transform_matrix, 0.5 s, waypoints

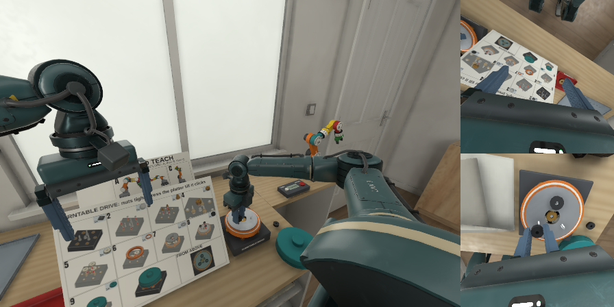R 423 -401 115, 0 0 -100, 9 -100 0, 24. L 412 -65 356, 0 0 -100, 0 100 0, 110. Base. Camera 98 -62 574, 68 -62 -40, -67 -74 0
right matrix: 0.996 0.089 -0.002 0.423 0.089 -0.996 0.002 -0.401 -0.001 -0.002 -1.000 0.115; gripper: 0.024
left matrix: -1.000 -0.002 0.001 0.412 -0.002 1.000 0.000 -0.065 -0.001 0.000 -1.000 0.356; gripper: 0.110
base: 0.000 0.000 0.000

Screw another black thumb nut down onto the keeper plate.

right matrix: 0.990 0.138 0.003 0.427 0.138 -0.990 -0.001 -0.405 0.003 0.001 -1.000 0.111; gripper: 0.018
